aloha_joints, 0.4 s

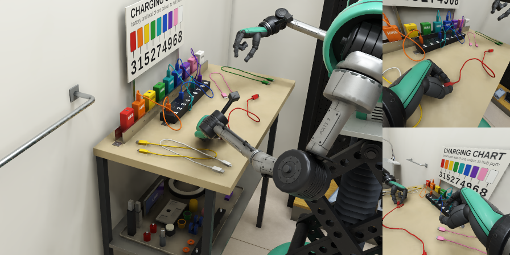R joints 1 44 13 96 106 -68 -38, 454 -302 163, 6 62 -78, 79 45 42, 14, tips 15 26 124, 15 67 126, 6 43 74, -10 40 66, -21 39 59. L joints 15 34 -39 99 69 -44 10, 404 9 13, -29 -61 -73, -90 43 0, 3, tips 16 -32 125, 16 -56 126, 7 -44 69, -10 -41 61, -21 -40 55. Torso joints 309. Base. Camera 17 1188 744, 33 -80 -50, -91 -40 4
[0.264, 0.586, -0.675, 1.736, 1.212, -0.759, 0.179, 0.03, 0.016, -0.032, 0.125, 0.016, -0.056, 0.126, 0.007, -0.044, 0.069, -0.010, -0.041, 0.061, -0.021, -0.040, 0.055, 0.014, 0.775, 0.228, 1.677, 1.844, -1.189, -0.665, 0.15, 0.015, 0.026, 0.124, 0.015, 0.067, 0.126, 0.006, 0.043, 0.074, -0.010, 0.040, 0.066, -0.021, 0.039, 0.059, 0.309, 0.000, 0.000, 0.000]

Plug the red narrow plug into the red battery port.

[0.463, 0.499, -0.714, 1.473, 1.491, -1.004, -0.210, 0.00, 0.016, -0.037, 0.123, 0.017, -0.052, 0.124, 0.007, -0.044, 0.070, -0.010, -0.041, 0.061, -0.021, -0.039, 0.056, 0.015, 0.774, 0.227, 1.676, 1.845, -1.189, -0.665, 0.15, 0.015, 0.026, 0.124, 0.015, 0.068, 0.126, 0.006, 0.043, 0.074, -0.010, 0.041, 0.066, -0.021, 0.040, 0.059, 0.309, 0.000, 0.000, 0.000]
